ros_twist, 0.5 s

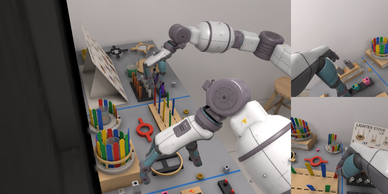R 707 -683 135, 7 34 -94, 98 -21 0, 0, tips 21 47 153, 25 67 156, 9 55 93. L 858 -54 331, 0 0 -100, -100 0 0, 119, tips 22 14 152, 30 -130 154, 6 -130 154. Base. Camera 1068 451 975, -21 -77 -61, -96 27 -1

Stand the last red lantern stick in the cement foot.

right_twist: {linear: {x: -0.001, y: -0.001, z: 0.106}, angular: {x: -0.01, y: 0.00, z: -0.13}}
right_gripper: {position: 0.000}
right_thumb: {thumb_x: 0.002, thumb_y: 0.018, thumb_z: -0.008}
right_index: {index_x: 0.004, index_y: -0.024, index_z: -0.009}
right_middle: {middle_x: 0.000, middle_y: -0.001, middle_z: -0.009}
left_twist: {linear: {x: 0.000, y: 0.000, z: 0.000}, angular: {x: 0.00, y: 0.00, z: 0.00}}
left_gripper: {position: 0.119}
left_thumb: {thumb_x: 0.000, thumb_y: 0.000, thumb_z: 0.000}
left_index: {index_x: 0.000, index_y: 0.000, index_z: 0.000}
left_middle: {middle_x: 0.000, middle_y: 0.000, middle_z: 0.000}
cmd_vel: {linear: {x: 0.000, y: 0.000}, angular: {z: 0.000}}
